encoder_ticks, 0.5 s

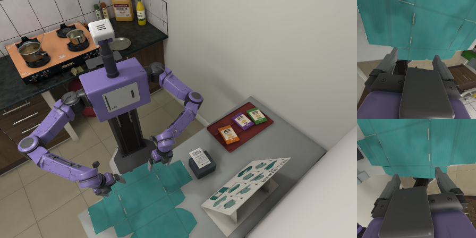R joints 86 58 96 96 -46 -98 66, 526 -226 157, -2 32 -95, 2 -95 -32, 94. L joints 77 24 108 88 -61 -107 96, 528 14 155, 0 -26 -97, 0 -97 26, 94. Torso joints 752. Base. Camera 1041 -155 1215, -54 31 -78, 50 87 -1
3032,2710,3135,3145,1525,930,2803,94,2927,2327,3273,3050,1356,826,3137,94,752,0,0,2048

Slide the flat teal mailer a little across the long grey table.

3024,2710,3145,3146,1492,898,2832,94,2925,2327,3272,3051,1354,828,3135,94,753,0,0,2048
